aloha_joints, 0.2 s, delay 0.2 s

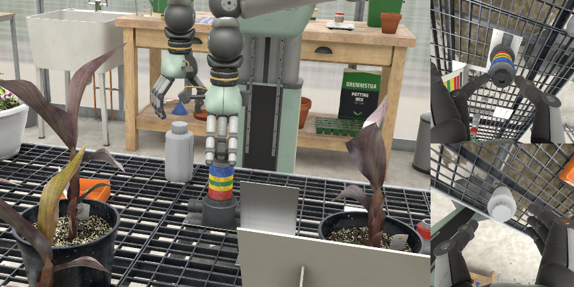R joints 107 38 -118 137 -68 -3 -121, 353 -165 944, -1 0 -100, 59 -81 -1, 86, tips 0 -52 145, 23 51 147, 0 51 147, -23 51 147. L joints 91 6 -102 77 -79 3 173, 552 -7 924, 1 0 -100, -98 -20 -1, 42, tips 0 30 145, 23 -103 129, 0 -29 147, -23 -103 129. Torso joints 775. Base. Camera 1621 217 1337, -92 -20 -34, -23 97 4
[1.588, 0.101, -1.779, 1.337, -1.373, 0.052, 3.015, 0.33, 0.000, 0.030, 0.145, 0.023, -0.103, 0.129, 0.000, -0.029, 0.147, -0.023, -0.103, 0.129, 1.864, 0.658, -2.056, 2.385, -1.192, -0.046, -2.112, 0.68, 0.000, -0.052, 0.145, 0.023, 0.051, 0.147, 0.000, 0.051, 0.147, -0.023, 0.051, 0.147, 0.775, 0.000, 0.000, 0.000]

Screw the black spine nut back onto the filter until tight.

[1.511, 0.110, -1.672, 1.298, -1.450, -0.032, 3.016, 0.33, 0.000, 0.030, 0.145, 0.023, -0.103, 0.129, 0.000, -0.029, 0.147, -0.023, -0.103, 0.129, 1.856, 0.657, -2.061, 2.381, -1.189, -0.056, -2.116, 0.68, 0.000, -0.052, 0.145, 0.023, 0.050, 0.147, 0.000, 0.052, 0.147, -0.023, 0.050, 0.147, 0.779, 0.000, 0.000, 0.000]
